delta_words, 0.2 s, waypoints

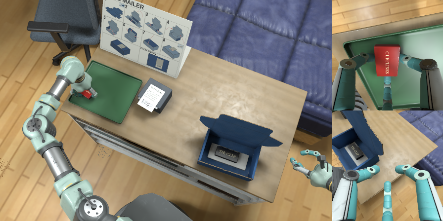R 503 1129 203, -36 69 63, 92 36 14, 40, tips 0 -28 147, 24 14 147, -24 14 147. L -375 1291 558, 0 100 0, 7 0 100, 55, tips 0 34 146, 31 -18 146, -31 -18 146. Base. Camera 2052, 0 94 34, 100 0 0

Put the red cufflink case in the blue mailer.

R tipaway 0 close 1t500500500i500500500m500500500 L up 24 tipaway 0 close 15t500491498i489507497m511506497 B500500500
